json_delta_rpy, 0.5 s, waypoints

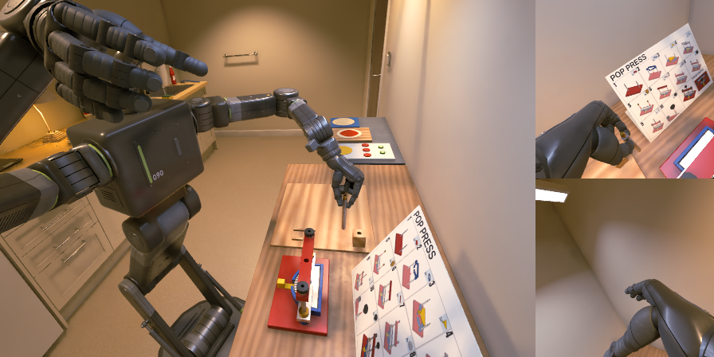R 491 -271 685, 85 35 -39, 45 -88 18, 96, tips 15 -12 123, 21 106 124, 4 106 125, -13 107 122, -28 104 102. L 523 203 229, 1 -27 -96, -100 -4 0, 2, tips 15 -34 124, 16 -56 125, 7 -45 62, -10 -42 56, -22 -41 51. Base. Camera 693 -460 716, -47 73 -50, 87 49 -10

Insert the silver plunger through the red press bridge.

{"right": {"position": {"x": 0.1, "y": -1.3, "z": -0.4}, "rotation": {"roll": 0.1, "pitch": 0.0, "yaw": 0.0}}, "left": {"position": {"x": -54.4, "y": -161.5, "z": 24.6}, "rotation": {"roll": 0.4, "pitch": 0.6, "yaw": 0.0}, "grip": 0.00, "thumb": {"thumb_x": 2.0, "thumb_y": -14.0, "thumb_z": -4.5}, "index": {"index_x": 2.8, "index_y": 13.4, "index_z": -5.3}, "middle": {"middle_x": 0.0, "middle_y": 0.0, "middle_z": -0.1}, "ring": {"ring_x": -0.5, "ring_y": 0.5, "ring_z": 0.6}, "little": {"little_x": 0.7, "little_y": 0.8, "little_z": 0.7}}, "base": {"forward": 0.0, "left": -0.1, "turn_left": 0.0}}
